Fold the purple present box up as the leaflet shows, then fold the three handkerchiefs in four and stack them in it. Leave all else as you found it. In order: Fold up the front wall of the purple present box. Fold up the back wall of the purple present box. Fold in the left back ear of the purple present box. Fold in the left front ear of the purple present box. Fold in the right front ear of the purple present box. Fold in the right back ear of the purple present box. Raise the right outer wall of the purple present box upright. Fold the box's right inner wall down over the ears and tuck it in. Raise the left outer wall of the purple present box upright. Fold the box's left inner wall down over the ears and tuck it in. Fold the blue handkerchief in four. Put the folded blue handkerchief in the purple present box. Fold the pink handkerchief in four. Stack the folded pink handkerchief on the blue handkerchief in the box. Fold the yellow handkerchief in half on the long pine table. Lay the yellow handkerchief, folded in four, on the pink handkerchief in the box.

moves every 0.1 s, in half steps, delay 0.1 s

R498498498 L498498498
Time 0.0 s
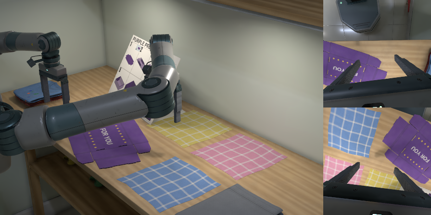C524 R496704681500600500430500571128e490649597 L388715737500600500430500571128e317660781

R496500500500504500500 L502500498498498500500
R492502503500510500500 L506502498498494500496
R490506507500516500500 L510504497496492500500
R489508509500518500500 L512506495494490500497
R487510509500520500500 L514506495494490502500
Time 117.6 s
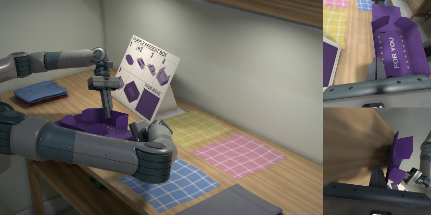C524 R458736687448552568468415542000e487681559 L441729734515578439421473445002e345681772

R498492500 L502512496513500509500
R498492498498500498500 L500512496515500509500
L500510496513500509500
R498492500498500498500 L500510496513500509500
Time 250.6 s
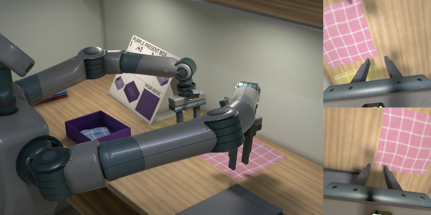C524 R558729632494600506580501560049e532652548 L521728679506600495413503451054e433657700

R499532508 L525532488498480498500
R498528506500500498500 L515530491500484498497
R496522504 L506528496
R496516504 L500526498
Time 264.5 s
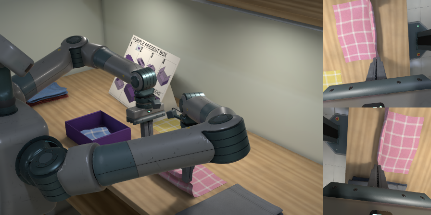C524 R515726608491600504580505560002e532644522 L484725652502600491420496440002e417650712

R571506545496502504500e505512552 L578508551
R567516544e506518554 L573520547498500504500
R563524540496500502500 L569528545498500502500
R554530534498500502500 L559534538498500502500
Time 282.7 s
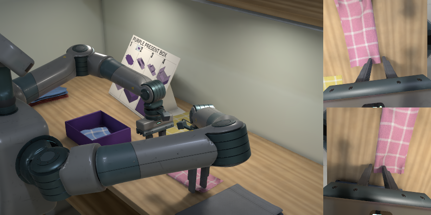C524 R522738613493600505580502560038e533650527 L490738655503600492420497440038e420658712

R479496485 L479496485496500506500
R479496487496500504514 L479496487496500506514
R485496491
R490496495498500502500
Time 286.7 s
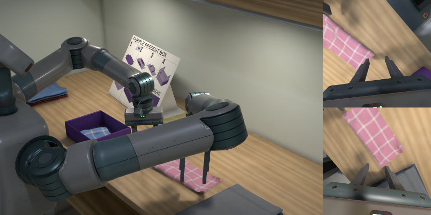C524 R519729611493600497599507490059e531640531 L481730657504600502400504505058e417651713

R527498536494548498500 L506498504510546495500
R529498542494546496500 L506498500510544495500
R531498548494544496500 L508498495510544495500
R532498554494542496500e493498569 L510498495510542495497
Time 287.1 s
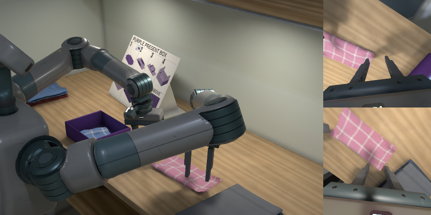C524 R523729617492600496593505464056e531640537 L482730658508600506405506531058e417651713

R530498560494540496500e489496575 L512498495508540495500
R524498565494538498500 L512498493508538495500
R515498567496534498500 L512498493508536495500
R507498570496532498497 L509500491508532497500
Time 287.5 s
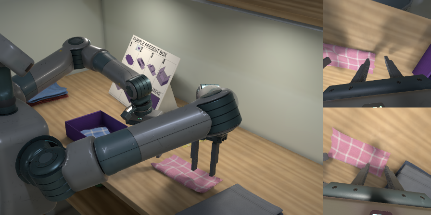C524 R528729624492600494584503446056e529639548 L484730657511599508413506549055e418651712

R496498566496528496500 L509500491506530498500
R488498563496528496500 L509500489506528498500
R480498557498524498500 L509500491506526498500
R477500552498522498500 L507500491506526498500e508498493
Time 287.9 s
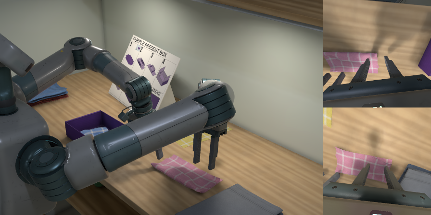C524 R529729636492599492572500430053e527639560 L486730656514598510425505566055e419651711

R477500544 L507502491504522498500e506498496
R478500538 L507500491504518498500
R480500531 L508500493502510498500
R482500525 L506500494
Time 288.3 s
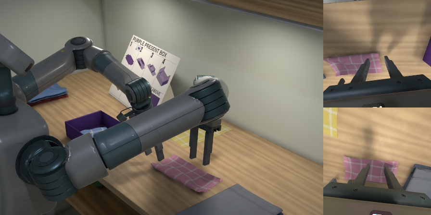C524 R525730644492599491565499424053e524640568 L488730654517598510434504575055e420650710

R487500517
hold
hold
hold
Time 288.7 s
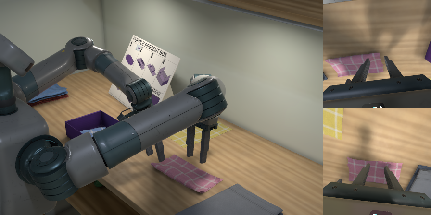C524 R523730647492599492565499424053e523640571 L489731654518598510435504576055e421650709

hold
hold
hold
R500498496
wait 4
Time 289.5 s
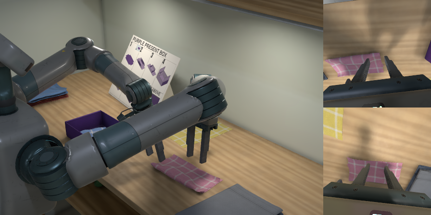C524 R523730647492599492565499424053e523640571 L489730654518598510435504576055e421650709

L503498492
L509498485
L514498475
R498498500500500500503 L518498467502500500500
R498500498 L525500460
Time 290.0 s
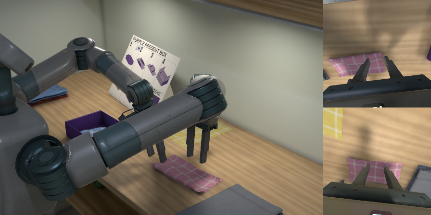C524 R523730647492599492565499424053e523640571 L490730652518598510435504576055e423650708

R496502498 L531500454502498502500
R494506498500498502500 L537504449502498502500
R494510498 L543506447502498502503
R492512499 L545510449
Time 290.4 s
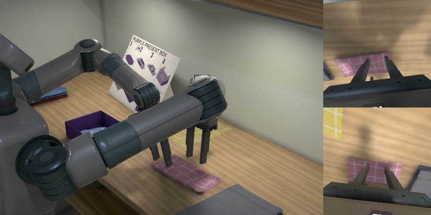C524 R523731647492599492565499424056e523640571 L495731645516598512435502576056e430650702

R490514499 L545512455502498500500
R490512499 L541512461
R490512499 L536512468
R490510499500498500500 L530510474502500500500
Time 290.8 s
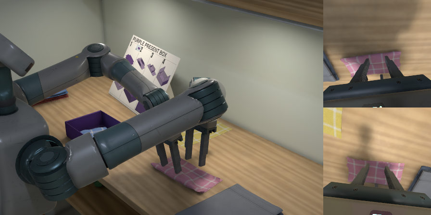C524 R522733647491599492565499424056e524642571 L503733637516598513434501575058e438652694

R492508499 L525508478
R494504500
hold
hold
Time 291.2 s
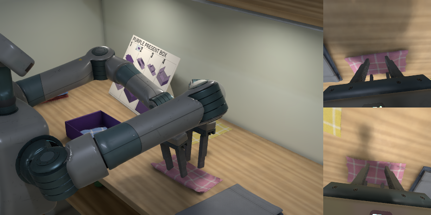C524 R521735647491599491566500425056e524643571 L507735634515598514434500575058e442653689

hold
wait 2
R496510496502500500500 L498510498
R494522494504500498500 L498520498500498498500
R494530494 L498530498
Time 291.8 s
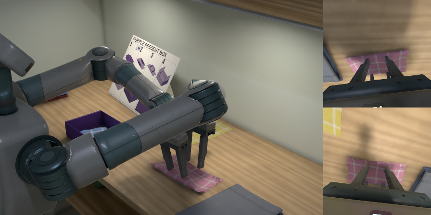C524 R521735647491599492566500425056e524643571 L507735634516598513434500575058e442653689

R496530496 L498530498
R496520500 L498522500
hold
L498502500
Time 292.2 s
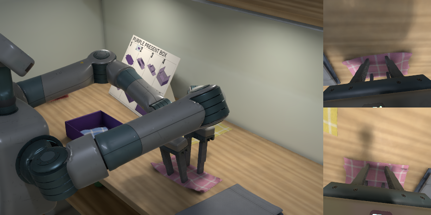C524 R521740646492599493566500425056e525645570 L507739634516598514433501575058e443656689

R498502500502500500493 L498502500500500500491
hold
hold
R498500500500500500500
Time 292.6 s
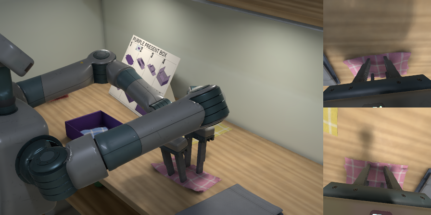C524 R521740647492599494566500425049e525645570 L507740634516598514433500575049e443656688

R498500500500500500492 L498502500500500500492
hold
R498500498500500500492 L498502500500500500492
hold
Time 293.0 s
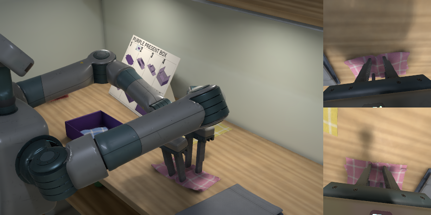C524 R521740647492599494566500425034e525645570 L507740634516598514433500575033e443656688

R498500498500500500497
hold
R496500500500500500494 L498502500500500500490
hold
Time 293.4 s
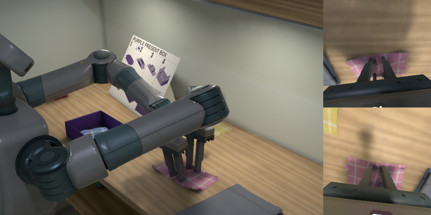C524 R521740646492600494566500425025e525645570 L507740634516598514433500575024e443656688

R496500500500500500492 L498502500500500500492
hold
R498502500500500502497
hold
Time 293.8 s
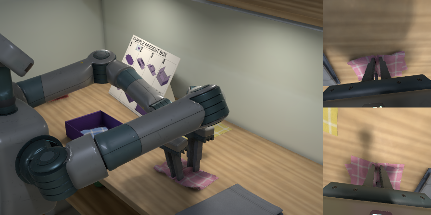C524 R521740646493600494566500425015e525645570 L507740634516598514433500575017e443656688

R498502500500500500495 L498502500500500500493
R498502500500500500500
R498502500500500500497 L498502500500500500497
hold
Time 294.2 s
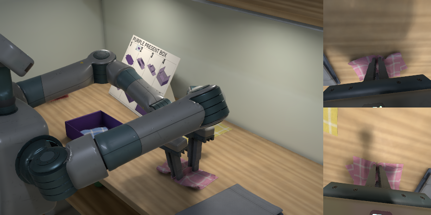C524 R521740646492599494566500425010e525645570 L507740634516598514433500575010e443656688

R498502500500500500503 L498502500500500500505
hold
R498502500500500500497
hold
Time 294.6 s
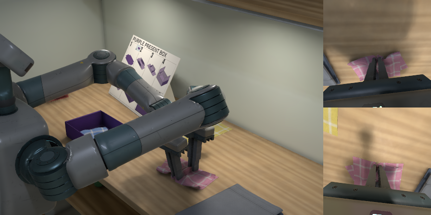C524 R521740647492599493566500425008e525645570 L507740634516598514433500575008e443656688

R498502500500500500504
R498504500500500500497 L498502498500500500495
R498502500500500500497
R498502500500500500497
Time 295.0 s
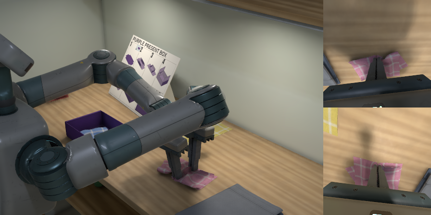C524 R520740647492599493566500425003e525645570 L507740634516598514433500574002e443656688

hold
hold
L498502498498500500490
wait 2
R500492500 L498494500
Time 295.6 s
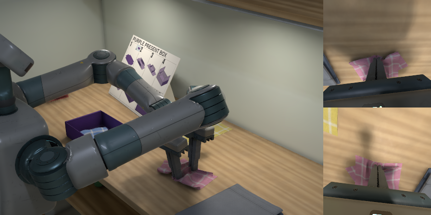C524 R520740646492599493566500425002e525645570 L507740634516598514433500574002e443656688

R500482500 L496484500
R500468500 L496470500
R498452500 L496454498
R496438500 L496440498
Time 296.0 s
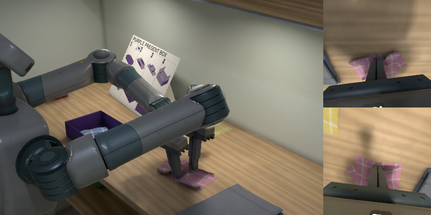C524 R521738647492599493566500425002e525644570 L507738634516598514433501574002e442656689

R498428500500500502500e490466499 L498430498
R498422500498500502500 L498422500502500500500
R500416500 L498416500e491448493
R496412500496502502500 L494412500502502498500
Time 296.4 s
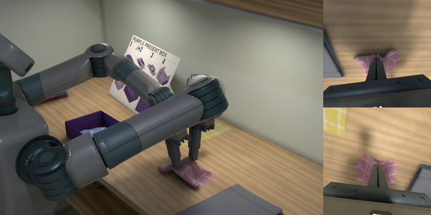C524 R521728646491599493566501425002e523638569 L507728634516598514433501574002e441650688

R492410501496502504500 L492410501502502498500
R486410503496502504500 L484410505502504498500
R480412507496502504500 L478412507
R469416512496504504500 L467416512
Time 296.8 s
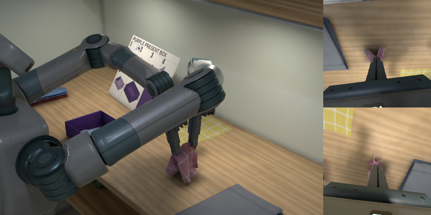C524 R520714647489599492565501424002e521632568 L506714634517597515434500575002e439641688

R457420517 L455420517502502498500
R443428522498504502500 L441428524502504498500
R432438527498504502500 L428436527
R418448530498504502500 L416450532500506500500
